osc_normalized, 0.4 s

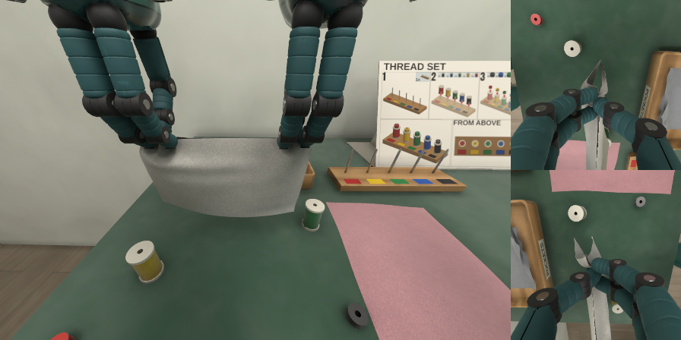R 373 -28 197, 6 2 -100, -100 -4 -6, 0, tips 0 -3 145, 12 4 146, -12 5 147. L 367 117 197, 5 -1 -100, 100 4 5, 0, tips 0 5 146, 12 -6 147, -12 -5 147. Base. Head 3 32. Camera 198 5 259, 85 5 -53, 5 -100 0

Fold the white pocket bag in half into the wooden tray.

[0.008, 0.004, 0.006, 0.000, 0.000, 0.000, 1.00, 0.000, 0.000, 0.000, 0.000, 0.000, 0.000, 0.000, 0.000, 0.000, 0.013, -0.003, 0.008, 0.000, 0.000, 0.000, 1.00, 0.000, 0.000, 0.000, 0.000, 0.000, 0.000, 0.000, 0.000, 0.000, 0.000, 0.000, 0.000, 0.000, 0.000]
